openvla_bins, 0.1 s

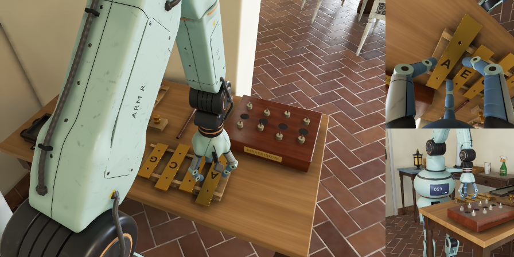R 49 109 816, 5 72 69, -93 -22 30, 58, tips 0 -37 147, 32 18 147, -32 18 147. Base. Camera 693, -5 -72 -69

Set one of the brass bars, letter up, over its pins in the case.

128 129 129 128 128 128 103 128 128 128 128 128 128 128 128 128 128 128 128
